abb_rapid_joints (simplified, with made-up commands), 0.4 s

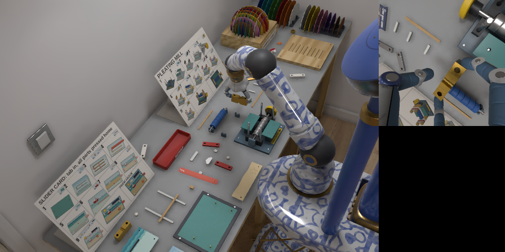R joints 6 39 -30 100 6 35 -126, 489 -304 132, 3 -32 -95, -5 95 -32, 62, tips 0 -23 142, 43 18 146, -43 18 146. Torso joints 579. Base. Camera -65 815 1290, 42 -54 -73, -84 -53 -9
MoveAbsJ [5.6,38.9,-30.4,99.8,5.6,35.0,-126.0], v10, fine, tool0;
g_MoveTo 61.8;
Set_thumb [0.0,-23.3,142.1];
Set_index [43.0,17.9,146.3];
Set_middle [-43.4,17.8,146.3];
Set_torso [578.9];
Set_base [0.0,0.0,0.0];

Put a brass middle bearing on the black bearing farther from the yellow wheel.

MoveAbsJ [-3.8,20.2,-34.9,120.6,-0.4,36.0,-120.1], v400, fine, tool0;
g_MoveTo 46.7;
Set_thumb [0.0,-22.4,142.6];
Set_index [22.3,13.3,142.7];
Set_middle [-22.7,13.0,142.8];
Set_base [0.0,0.1,0.0];
